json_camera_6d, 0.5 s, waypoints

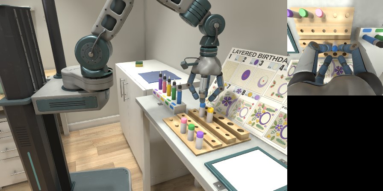R 234 3 738, 2 92 38, 42 -36 83, 34, tips 0 -27 157, 26 0 158, 0 26 157, -26 0 158. Base. Camera 406, -3 -92 -38
{"arm": {"position": [0.234, 0.003, 0.738], "rotation": [-0.907, -0.140, 0.397, 0.421, -0.356, 0.834], "gripper": 0.034, "thumb": [0.000, -0.027, 0.157], "index": [0.026, 0.000, 0.158], "middle": [0.000, 0.026, 0.157], "ring": [-0.026, 0.000, 0.158]}, "base": [0.000, 0.000, 0.000]}

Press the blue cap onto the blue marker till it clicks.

{"arm": {"position": [0.232, 0.017, 0.742], "rotation": [-0.906, -0.140, 0.399, 0.422, -0.356, 0.834], "gripper": 0.028, "thumb": [0.000, -0.023, 0.157], "index": [0.021, 0.000, 0.158], "middle": [0.000, 0.021, 0.157], "ring": [-0.021, 0.000, 0.158]}, "base": [0.000, 0.000, 0.000]}
